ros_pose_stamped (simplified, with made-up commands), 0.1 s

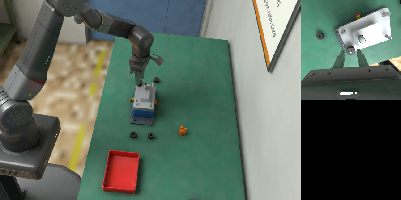R 465 350 115, 0 0 -100, -23 -97 0, 34. Base. Camera 591 -696 1175, -4 66 -75, 99 14 6
pose: {position: {x: 0.4650, y: 0.3499, z: 0.1149}, orientation: {x: 0.993, y: -0.114, z: 0.002, w: 0.000}}
gripper: {position: 0.0343}
base: {forward: 0.0000, left: 0.0000, turn_left: 0.000}

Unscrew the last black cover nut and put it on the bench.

pose: {position: {x: 0.4649, y: 0.3501, z: 0.1141}, orientation: {x: 0.938, y: -0.347, z: 0.001, w: 0.000}}
